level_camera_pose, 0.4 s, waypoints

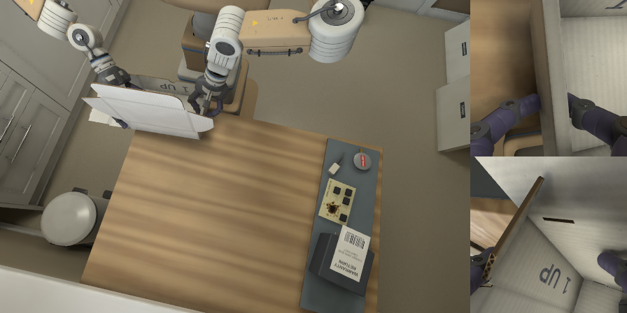R -273 682 328, 43 62 -66, 58 37 72, 86, tips 0 -50 146, 0 53 146. L -69 690 347, -27 94 -21, -95 -23 21, 12, tips 0 16 144, 0 -13 145. Base. Camera 1547, 4 96 28, 100 -5 0
R432670332543562434558537572086t500500500i500500500 L483672337473594479405477521012t500500500i500500500 B500500500

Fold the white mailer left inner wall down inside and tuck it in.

R431674332540563434555541573071t500508500i500502501 L483674337486596476402490518000t500483493i500525487
